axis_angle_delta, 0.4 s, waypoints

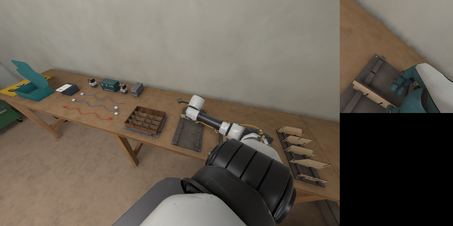R 376 -570 87, 0 0 -100, 51 -86 0, 26, tips 15 26 125, 24 67 126, 6 67 125, -10 40 66, -21 39 60. Base. Head -42 46. Camera 49 -60 704, 52 -45 -73, -66 -75 0

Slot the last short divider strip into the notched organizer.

position: -0.2 -0.4 -1.2; rotation: -0.37 0.56 -0.74 0.1; gripper: 2.6; thumb: 0.0 0.1 -0.1; index: 0.1 0.1 0.0; middle: 0.0 0.0 -0.1; ring: 0.0 0.0 0.0; little: 0.0 0.0 0.0
base: 0.0 0.0 0.0
head: 0.1 0.0
